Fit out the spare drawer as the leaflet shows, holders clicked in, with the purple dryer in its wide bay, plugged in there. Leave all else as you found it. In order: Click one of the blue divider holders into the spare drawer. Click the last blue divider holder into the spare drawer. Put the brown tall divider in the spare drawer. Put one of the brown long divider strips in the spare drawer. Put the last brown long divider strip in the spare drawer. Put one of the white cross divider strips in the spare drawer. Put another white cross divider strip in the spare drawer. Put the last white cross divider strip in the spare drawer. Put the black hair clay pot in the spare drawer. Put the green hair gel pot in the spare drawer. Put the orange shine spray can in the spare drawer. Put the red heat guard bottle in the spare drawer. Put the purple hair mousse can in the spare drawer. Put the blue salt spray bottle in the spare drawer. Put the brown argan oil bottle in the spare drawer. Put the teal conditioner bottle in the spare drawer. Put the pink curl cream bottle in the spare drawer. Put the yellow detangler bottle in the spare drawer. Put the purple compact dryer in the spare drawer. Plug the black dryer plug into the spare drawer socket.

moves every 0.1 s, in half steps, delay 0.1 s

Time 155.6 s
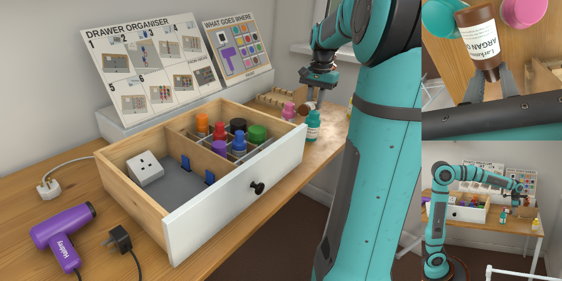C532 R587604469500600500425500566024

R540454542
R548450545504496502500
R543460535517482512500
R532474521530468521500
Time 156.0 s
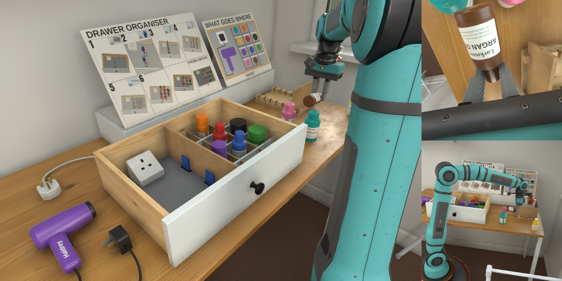C532 R593597476498600502423497564023

R521484508543458527500
R516490502551454529500
R515494495555454528500
R515496491558454526500
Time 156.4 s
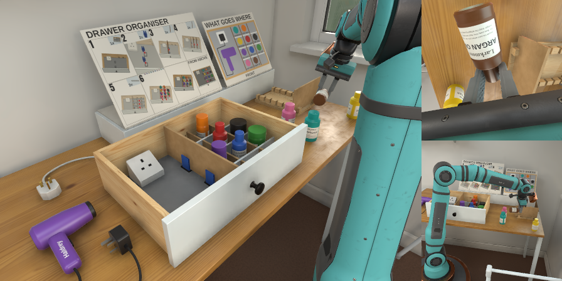C532 R596596477480595523413472540023

R515496490560456522500
R515496488562458519500
R517494488565460517500
R520494486565462515500
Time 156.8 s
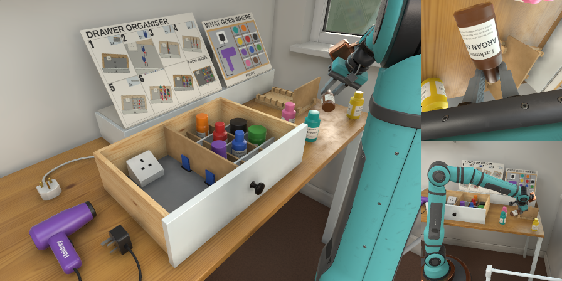C532 R599596476461580546411454506023

R520494486567464511500
R520494486569468509500
R520492486572472507500
R520490484572474505500
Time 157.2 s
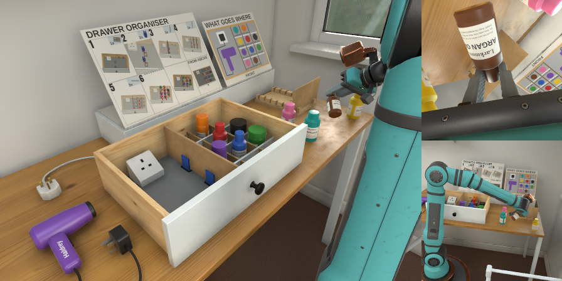C532 R602595474447557563416453472023

R520490484574478504500
R522490482574480504500
R522492482576484502500
R522490480576488502500
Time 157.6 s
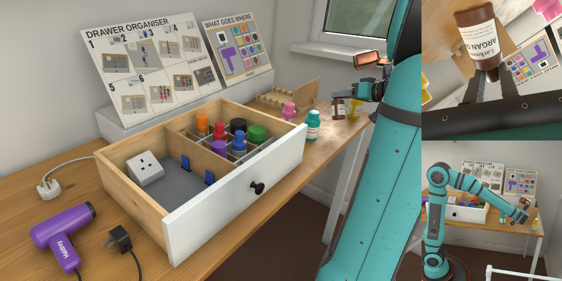C532 R605594471439529574421468447023

R522490480578492500500
R522494480574496502500
R520502484562498500500
R514510485546500501500
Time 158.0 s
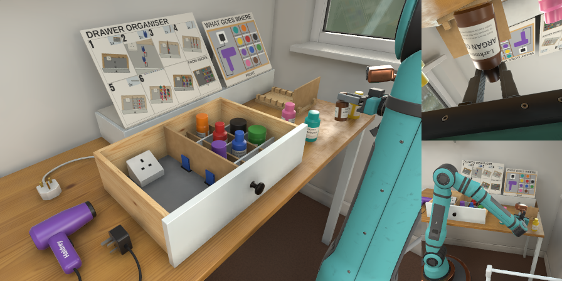C532 R609594469436498577423492436023

R507520491
R503530492
R500536496
R500536498
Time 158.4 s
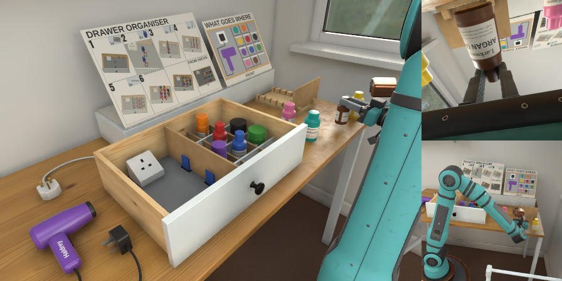C532 R610598468436489577423500436023

R498526498
R498514498
hold
hold
